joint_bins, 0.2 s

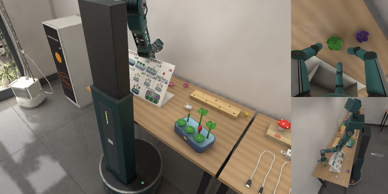R joints -17 22 65 40 -85 93, 462 188 67, -2 -1 -100, 20 -98 1, 67, tips 0 -59 152, 29 16 153, -28 16 153. Torso joints 820. Base. Camera -657 -674 845, 62 50 -61, 63 -77 1

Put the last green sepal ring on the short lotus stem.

124 134 105 129 138 111 116 128 128 128 128 128 128 128 128 128 128 128 128 128
